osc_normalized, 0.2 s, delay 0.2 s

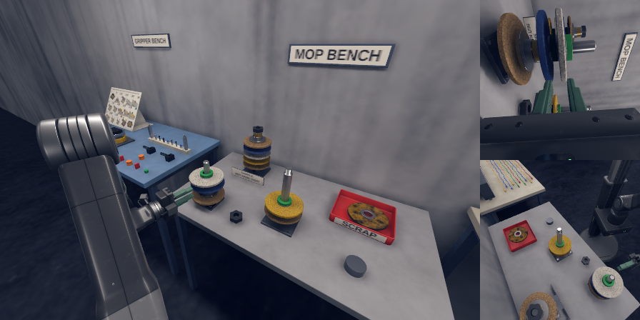R 520 -253 132, 14 -99 1, 0 1 100, 22. Camera -94 -53 633, 71 -51 -50, -58 -81 0

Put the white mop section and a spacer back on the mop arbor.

[0.053, -0.049, 0.006, 0.001, 0.001, 0.004, 0.61]
